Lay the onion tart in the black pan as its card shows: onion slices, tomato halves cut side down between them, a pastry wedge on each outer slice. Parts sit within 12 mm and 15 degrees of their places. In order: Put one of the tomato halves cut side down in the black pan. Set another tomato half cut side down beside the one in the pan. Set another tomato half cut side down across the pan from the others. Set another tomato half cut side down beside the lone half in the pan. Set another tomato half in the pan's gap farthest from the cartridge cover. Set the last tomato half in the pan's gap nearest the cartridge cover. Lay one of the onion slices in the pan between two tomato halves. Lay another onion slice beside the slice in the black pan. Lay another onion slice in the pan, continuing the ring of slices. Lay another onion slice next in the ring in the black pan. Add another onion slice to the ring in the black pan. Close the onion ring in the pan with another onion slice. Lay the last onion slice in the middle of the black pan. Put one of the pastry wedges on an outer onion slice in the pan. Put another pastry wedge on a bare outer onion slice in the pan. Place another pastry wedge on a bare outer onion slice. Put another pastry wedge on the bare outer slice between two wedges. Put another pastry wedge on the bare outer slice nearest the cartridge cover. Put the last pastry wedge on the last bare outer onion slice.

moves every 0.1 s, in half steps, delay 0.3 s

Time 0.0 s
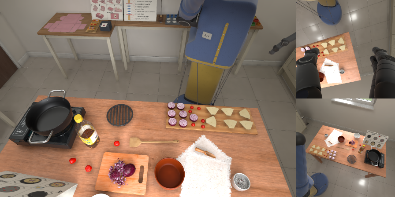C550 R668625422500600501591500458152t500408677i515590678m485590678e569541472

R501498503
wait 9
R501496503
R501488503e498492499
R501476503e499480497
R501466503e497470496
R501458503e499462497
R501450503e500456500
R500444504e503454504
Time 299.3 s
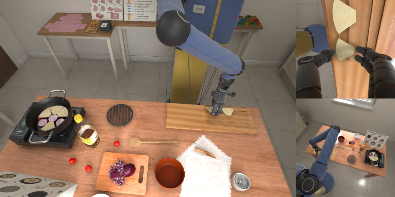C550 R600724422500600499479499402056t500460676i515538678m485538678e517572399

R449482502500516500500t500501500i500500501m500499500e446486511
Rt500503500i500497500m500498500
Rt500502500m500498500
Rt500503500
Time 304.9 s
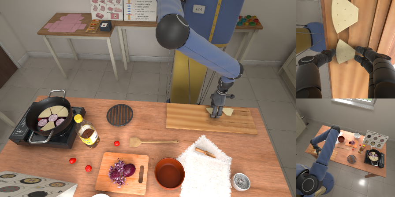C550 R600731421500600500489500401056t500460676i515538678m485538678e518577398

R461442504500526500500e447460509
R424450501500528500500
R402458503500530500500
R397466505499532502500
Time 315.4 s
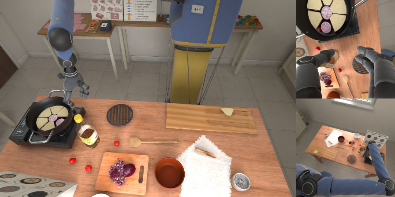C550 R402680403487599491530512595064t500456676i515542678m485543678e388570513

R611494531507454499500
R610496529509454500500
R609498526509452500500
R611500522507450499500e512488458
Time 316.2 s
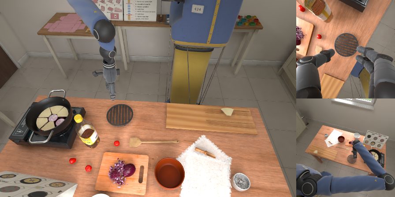C550 R448679416490599493463503593064t500456676i515542678m485543678e392564500

R611510513507448499500e534486423
R613512514507448499500e535492419
R611514513505448498500e540498419
R613514510505448498500e548496412
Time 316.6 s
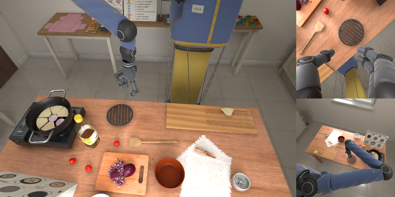C550 R472681420491599494431498572064t500456676i515542678m485543678e400559482

R612514509505450498500e553496413
R611516506505450498500e561502410
R612520507505448498500e566508409
R609520505505450498500e572512412
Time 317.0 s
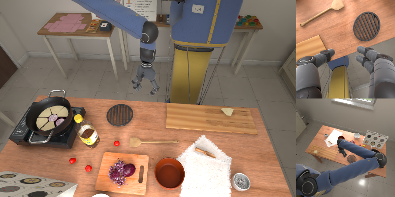C550 R495684422493600495409495541064t500456676i515542678m485543678e412557461

R608520503503450499500e574514415
R608520503503450499500e579518418
R607522504504452497500e583520425
R611522502504452497500
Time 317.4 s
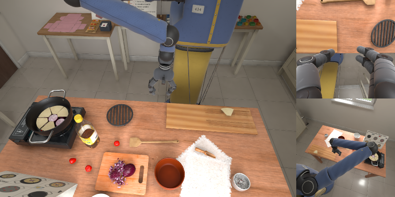C550 R519689424494600497400494503064t500456676i515542678m485543678e431558439

R609524501503452499500
R607526500503452499500
R607526500504454497500e587526445
R607526497502456496500e593524451
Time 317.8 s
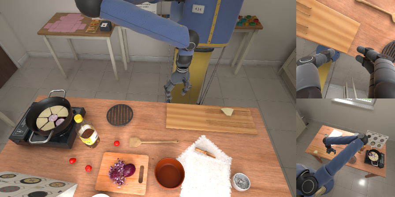C550 R542694424496600498406495466064t500456676i515542678m485543678e453562421

R607526497501456498500
R607526497501458498500
R608528495501458498500
R605530496501460498500
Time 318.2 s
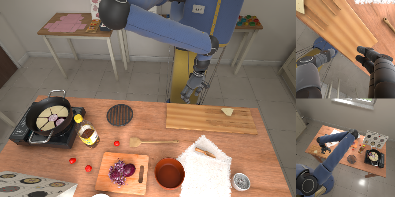C550 R565701423497600499423497436064t500456676i515542678m485543678e476567408

R606530494501462498500e597526473
R606530494501464498500
R604530493501466498500
R605532492499468497500
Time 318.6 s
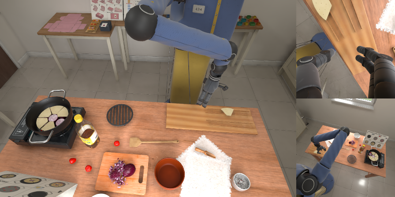C550 R588707422498600499447498415064t500456676i515542678m485543678e499573401

R602530492499468497500
R588526494499470497500
R569520495499474497500
R548514497498476499500
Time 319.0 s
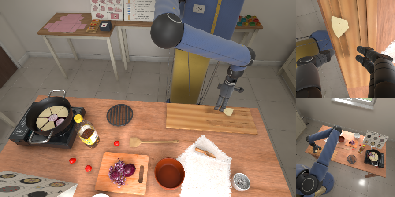C550 R611715421499600500471500404064t500456676i515542678m485543678e521580398

R530508499498478499500
R516504500499486497500
hold
R499498502500500500500
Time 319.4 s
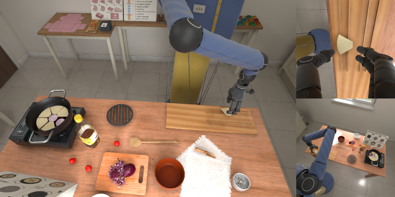C550 R624719419499600500490500400064t500456676i515542678m485543678e533582398

hold
hold
hold
hold
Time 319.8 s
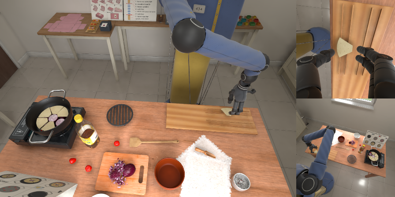C550 R626719419500600500495500400064t500456676i515542678m485543678e533582398

hold
R499500502
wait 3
R500510504t500498500i500502500m500502500
R500524504
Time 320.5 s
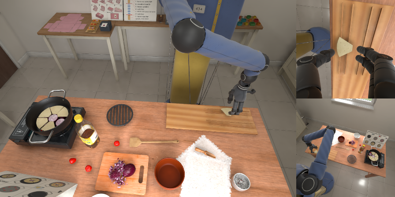C550 R625720419500600500494500400064t500456676i515542678m485543678e533582398

R500528504
R501526503500498500500
R501526503
R501526503
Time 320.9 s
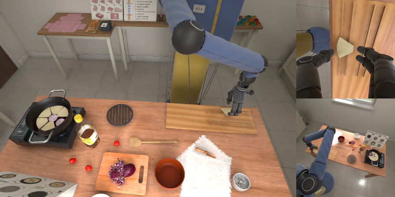C550 R625724420500600500494500400067t500454676i515544678m485544678e533585398

R501520503
R502512501
R503508499
R501504498
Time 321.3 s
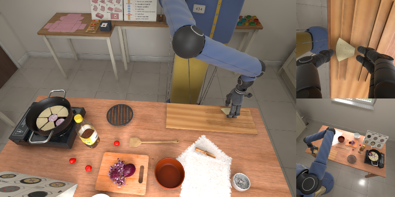C550 R625730420500600500495500400067t500454676i515544678m485544678e534589398

R501502498
R501500498
R500504500
R500506500
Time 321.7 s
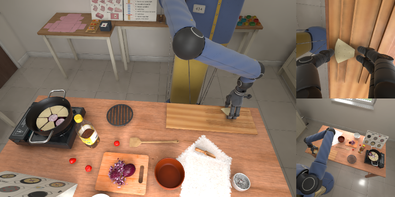C550 R625731419500600500495500400068t500454676i515544678m485544678e534590398

hold
hold
hold
R501502503t500508500i500492500m500492500
R501500503t500512500i500488500m500488500
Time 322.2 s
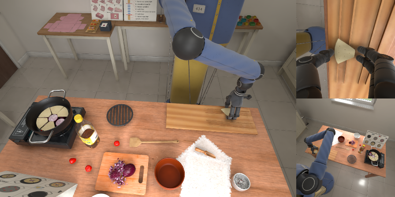C550 R625732419500600500495500400068t500454676i515544678m485544678e534590398

Rt500512500
Rt500501500i500501500m500501500
Rt500503499i500500499m500501499
hold
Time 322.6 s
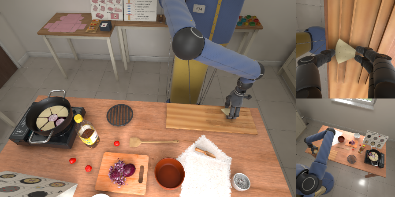C550 R625731419500600501495501400058t500458677i515539678m485539678e534590398

Rt500506499i500496500m500496500
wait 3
R501492503
R501480503i500496499
R501460503500506500500
R495444502498510499500
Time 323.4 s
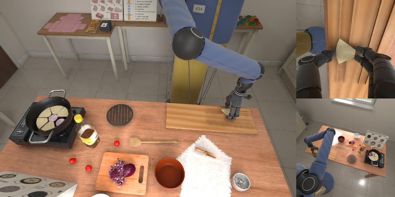C550 R625731419500600500495500400056t500460676i515538678m485538678e534590398

R460442498498514499500
R418452496500514500500
R395460495501516498500
R388468495501518498500
